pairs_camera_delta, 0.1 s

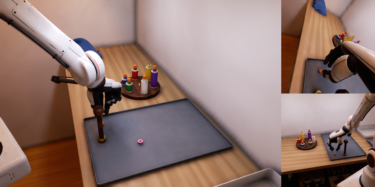R -154 75 883, -1 85 53, 16 -52 84, 19, tips 22 46 177, 34 87 178, 9 87 178, -14 57 94, -31 55 84. Base. Camera 603, 1 -85 -53

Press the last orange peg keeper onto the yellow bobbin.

position x=-3 y=+17 z=+5 rotation rx=-0.5 ry=-0.6 rz=+0.3 thumb thumb_x=+0 thumb_y=-1 thumb_z=+0 index index_x=+0 index_y=+0 index_z=+0 middle middle_x=+0 middle_y=+0 middle_z=+0 ring ring_x=+0 ring_y=+0 ring_z=+0 little little_x=+0 little_y=+0 little_z=+0 | base forward=+0 left=+0 turn_left=+0.0
